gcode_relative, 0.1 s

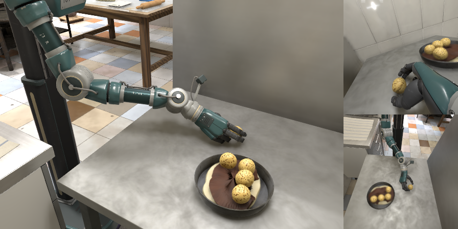R 695 -24 20, 60 52 -60, 70 -71 9, 58, tips 15 10 124, 24 83 125, 7 84 125, -9 40 66, -22 39 60. Camera 757 -825 573, -28 80 -53, 94 34 0

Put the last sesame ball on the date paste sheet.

G91 G1 X0.0 Y0.0 Z0.0 A0.0 B0.0 C0.0 S43.2
M100 (thumb) 0.0 6.0 0.0
M100 (index) 0.0 -6.0 0.0
M100 (middle) 0.0 -6.0 0.0
